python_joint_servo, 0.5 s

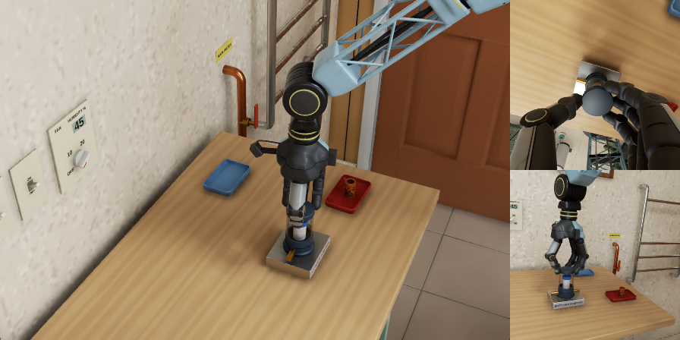R joints -9 36 -11 97 8 48 93, 758 17 140, 1 0 -100, -15 -99 0, 50, tips 0 -33 175, 30 24 176, 0 40 178, -30 26 176. Torso joints 533. Camera 797 1126 1083, 4 -79 -61, -100 -5 0
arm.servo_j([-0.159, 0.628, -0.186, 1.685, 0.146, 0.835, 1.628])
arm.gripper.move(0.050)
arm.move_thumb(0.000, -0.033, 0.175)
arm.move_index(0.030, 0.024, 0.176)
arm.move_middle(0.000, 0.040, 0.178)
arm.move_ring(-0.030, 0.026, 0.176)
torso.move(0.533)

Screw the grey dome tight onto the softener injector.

arm.servo_j([-0.328, 0.667, -0.432, 1.679, 0.346, 0.865, 2.443])
arm.gripper.move(0.035)
arm.move_thumb(0.000, -0.013, 0.169)
arm.move_index(0.030, 0.020, 0.175)
arm.move_middle(0.000, 0.020, 0.174)
arm.move_ring(-0.030, 0.021, 0.175)
